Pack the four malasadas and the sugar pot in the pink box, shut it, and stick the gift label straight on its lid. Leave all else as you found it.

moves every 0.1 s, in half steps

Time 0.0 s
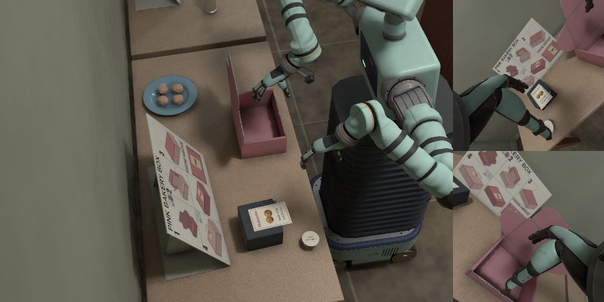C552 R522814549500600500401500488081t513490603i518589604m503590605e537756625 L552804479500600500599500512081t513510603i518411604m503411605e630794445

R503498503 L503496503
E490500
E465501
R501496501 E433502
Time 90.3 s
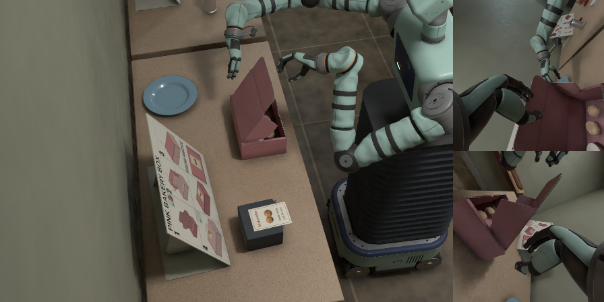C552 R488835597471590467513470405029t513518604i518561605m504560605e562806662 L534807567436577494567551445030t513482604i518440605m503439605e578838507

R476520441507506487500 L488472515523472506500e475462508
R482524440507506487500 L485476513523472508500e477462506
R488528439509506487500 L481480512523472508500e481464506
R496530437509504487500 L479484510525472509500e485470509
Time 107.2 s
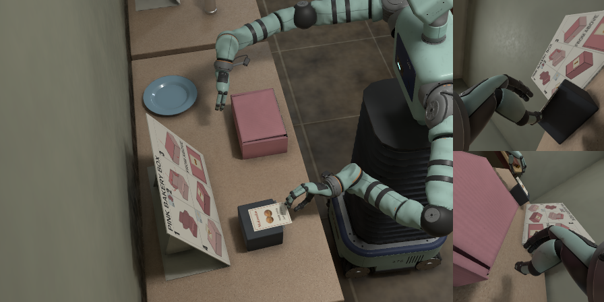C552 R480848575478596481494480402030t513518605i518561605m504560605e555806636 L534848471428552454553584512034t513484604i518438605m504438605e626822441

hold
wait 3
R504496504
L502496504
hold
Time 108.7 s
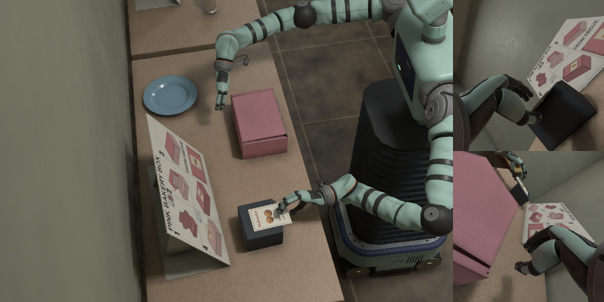C552 R480848575478596481494480402030t513518605i518561605m504560605e555806636 L528851468423552463551585512034t513484604i518438605m504438605e625820441

R504496502
hold
L504496502t500497500i500503500m499503500
L506492503t500495500i500505500m499505500
L508486505t500495500i500505500m500505500
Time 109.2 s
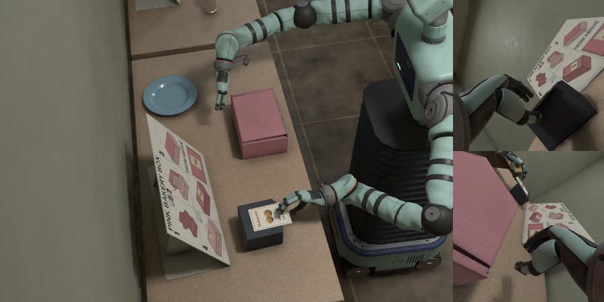C552 R480847575478596481494480402030t513518605i518561605m504560605e555806636 L528851468423552464551585512029t513482604i518440605m503440606e626820441

Lt500495500i500506500m500506500
Lt500496500i500506500m500506500
Lt500496500i500506500m500506500
Lt500496500i500506500m500506500
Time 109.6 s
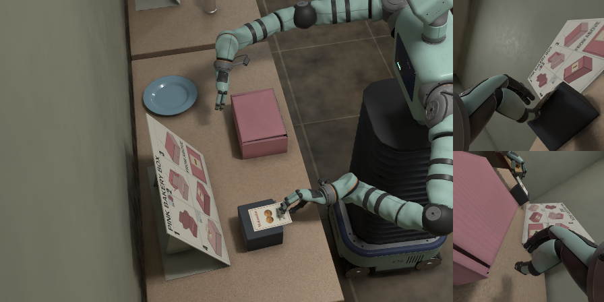C552 R480847575478596481494480402030t513518605i518561605m504560605e555806636 L528850469423552464551585512017t513476605i518447606m503447606e626819440

Lt500496500i500506500m500506500
Lt500496500i500506500m500506500
Lt500495500i500506500m500506500
Lt500495500i500506500m500506500
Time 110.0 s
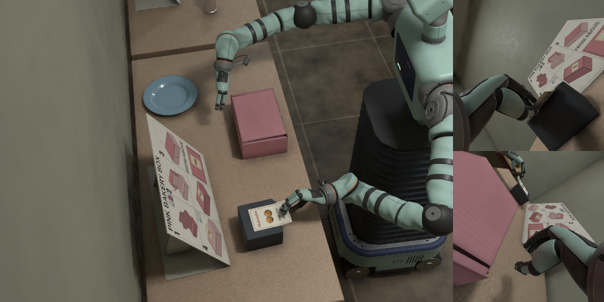C552 R480847575478596481494480402030t513518605i518561605m504560605e555806636 L528850469423552464551585512005t513472605i518454606m503454606e626819440

Lt500495500
Lt500495500m500502499
Lt500498499i500503499m500502499
Lt501490496i499507497m500504498
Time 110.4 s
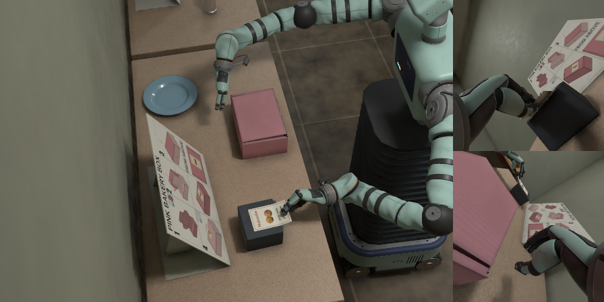C552 R480847575478596481494480402030t513518605i518561605m504560605e555806636 L528850469423552464551585512000t513469605i518458605m503458606e626819440

L500486502t502483493i499512495m501506497
L498470502t502479491i499513494m501507496
L502456502e495470491
L508448503t502478491
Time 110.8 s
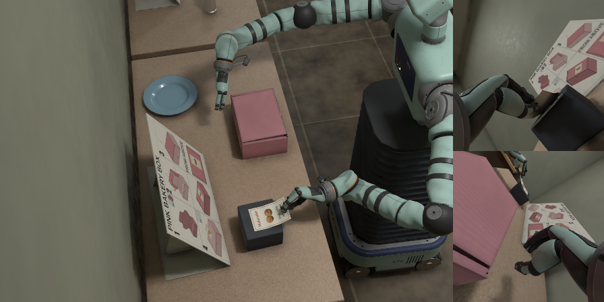C552 R480848575478596481494480402030t513518605i518561605m504560605e555806636 L528845468423552464551585512000t513467604i517460605m504460605e626816439

L512446503i499513494m500507497
L516446502498500502500t503480491i500514493
L520450502
L522450504500500502500
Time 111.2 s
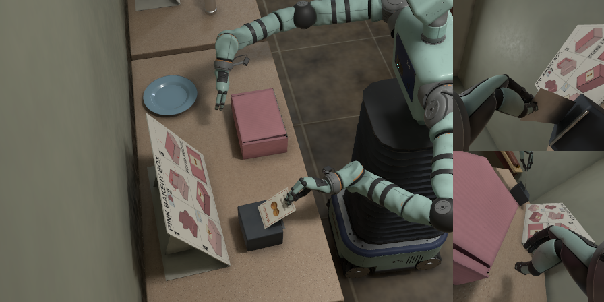C552 R480847575478596481494480402030t513518605i518561605m504560605e555806636 L531834469422552464551585512000t513467604i518459605m502460605e628808437

L517452516500500504500
L509456529
L489468549500500504500e463528512
L469484573499502506500e433560528
